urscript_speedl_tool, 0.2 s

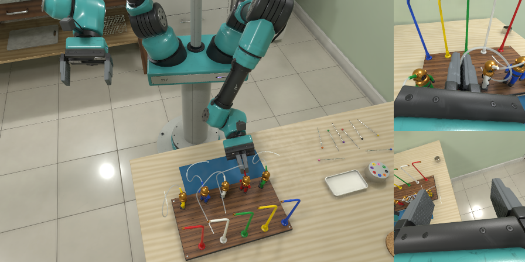R -275 518 561, 6 43 -90, -100 -4 -8, 94. L 157 811 473, 13 4 -99, -97 21 -12, 4. Camera 935, 1 79 61, 100 -1 0

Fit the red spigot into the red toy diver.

speedl(in_tool([0.000, 0.000, 0.000, 0.00, 0.00, 0.00]), a=5) # right
rq_move(0) # right
speedl(in_tool([-0.017, 0.003, 0.017, 0.02, 0.09, 0.01]), a=5) # left
rq_move(254) # left
